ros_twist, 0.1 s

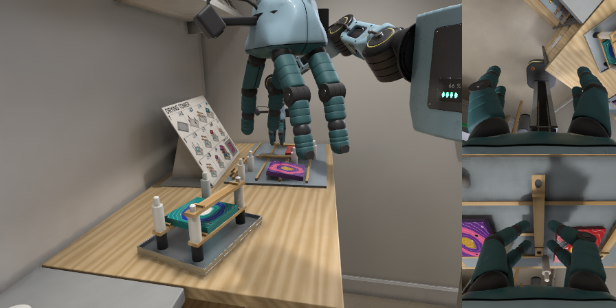R 97 -740 89, 0 0 -100, -58 -81 0, 26, tips 19 -21 131, 19 21 131, -19 21 131, -19 -21 131. L 498 40 303, 0 0 -100, 0 -100 0, 112, tips 19 66 131, 19 -66 131, -19 -66 131, -19 66 131. Base. Camera 667 341 372, -31 -91 -26, -94 34 -6

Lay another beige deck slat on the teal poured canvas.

right_twist: {linear: {x: -0.001, y: -0.001, z: -0.137}, angular: {x: 0.00, y: 0.00, z: 0.00}}
right_gripper: {position: 0.026}
right_thumb: {thumb_x: 0.000, thumb_y: 0.000, thumb_z: 0.000}
right_index: {index_x: 0.000, index_y: 0.000, index_z: 0.000}
right_middle: {middle_x: 0.000, middle_y: 0.000, middle_z: 0.000}
right_ring: {ring_x: 0.000, ring_y: 0.000, ring_z: 0.000}
left_twist: {linear: {x: 0.000, y: 0.000, z: 0.000}, angular: {x: 0.00, y: 0.00, z: 0.00}}
left_gripper: {position: 0.112}
left_thumb: {thumb_x: 0.000, thumb_y: 0.000, thumb_z: 0.000}
left_index: {index_x: 0.000, index_y: 0.000, index_z: 0.000}
left_middle: {middle_x: 0.000, middle_y: 0.000, middle_z: 0.000}
left_ring: {ring_x: 0.000, ring_y: 0.000, ring_z: 0.000}
cmd_vel: {linear: {x: 0.000, y: 0.000}, angular: {z: 0.00}}
